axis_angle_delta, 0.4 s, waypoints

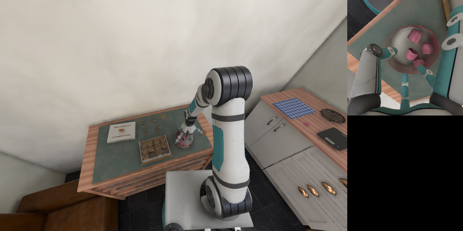R 479 64 103, -1 1 -100, 94 34 0, 65, tips 0 -41 147, 112 -36 130, 24 33 147, -24 33 147, -113 -36 129. Base. Camera 19 185 899, 64 -2 -77, -3 -100 0

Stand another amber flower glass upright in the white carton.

position: 4.3 -14.6 -0.9; rotation: -0.06 -0.05 1.00 5.0; gripper: 6.5; thumb: 0.0 0.0 -0.1; index: 0.1 0.0 -0.1; middle: 0.0 0.0 0.0; ring: 0.1 0.0 0.0; little: 0.0 0.0 0.0
base: 0.0 0.0 0.0
